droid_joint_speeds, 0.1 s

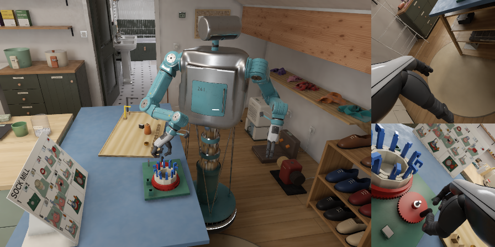R joints 36 22 -62 104 1 -110 101, 431 -152 63, 1 -1 -100, 69 -73 1, 13, tips 17 27 107, 17 66 108, 7 44 74. L joints -45 14 34 144 38 -73 -4, 192 365 90, -14 -3 -99, -99 -5 14, 96, tips 15 12 123, 21 -106 124, 4 -106 125. Torso joints 393. Base. Camera 1375 311 794, -84 -30 -45, -34 94 1

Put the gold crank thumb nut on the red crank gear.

[0.08, -0.01, 0.09, 0.19, 0.06, -0.24, -0.10, 0.86, 0.000, 0.000, 0.000, 0.000, 0.000, 0.000, 0.000, 0.000, 0.000, 0.00, 0.00, 0.00, 0.00, 0.00, 0.00, 0.00, 0.00, 0.000, 0.000, 0.000, 0.000, 0.000, 0.000, 0.000, 0.000, 0.000, 0.000, 0.000, 0.000, 0.00]
